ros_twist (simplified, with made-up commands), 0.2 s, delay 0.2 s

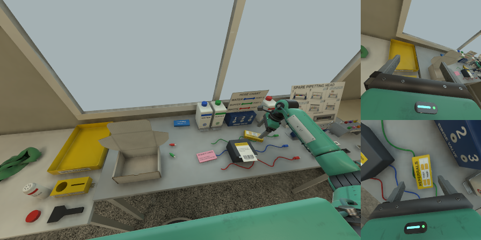R 558 -582 83, 9 15 -99, 89 -45 1, 91. L 338 589 353, 86 -37 -34, -28 -91 30, 110. Base. Head -8 44. Camera 133 -12 662, 71 -10 -70, -14 -99 0

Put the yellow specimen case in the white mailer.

right_twist: {linear: {x: 0.020, y: 0.017, z: -0.118}, angular: {x: 0.00, y: 0.00, z: 0.00}}
right_gripper: {position: 0.074}
left_twist: {linear: {x: 0.000, y: 0.000, z: 0.000}, angular: {x: 0.00, y: 0.00, z: 0.00}}
left_gripper: {position: 0.110}
cmd_vel: {linear: {x: 0.000, y: 0.000}, angular: {z: 0.00}}
head: {pan: 0.00, tilt: 0.00}
